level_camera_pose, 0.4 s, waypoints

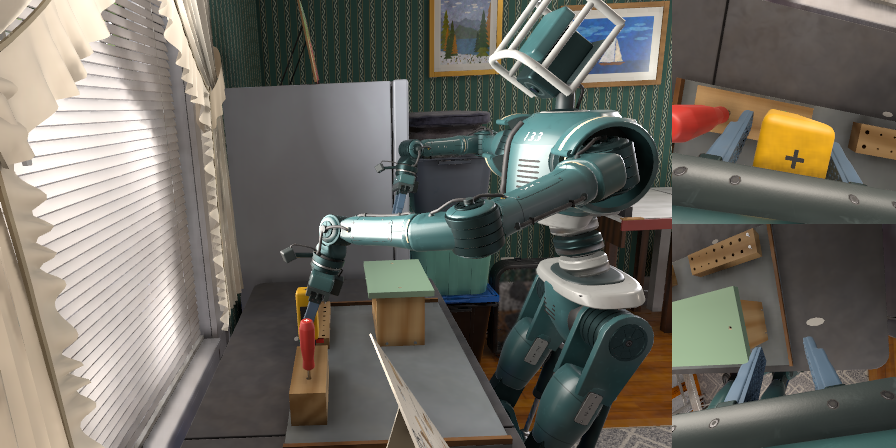R 175 332 1485, -26 93 -26, -6 25 97, 44. L -80 441 968, -35 94 -2, 2 2 100, 68. Base. Camera 1351, -1 23 97, 100 4 0
R544583621474593474494525597044 L480610492465594498502502600068 B500500500

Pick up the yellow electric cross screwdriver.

L480610492465594499502502600028
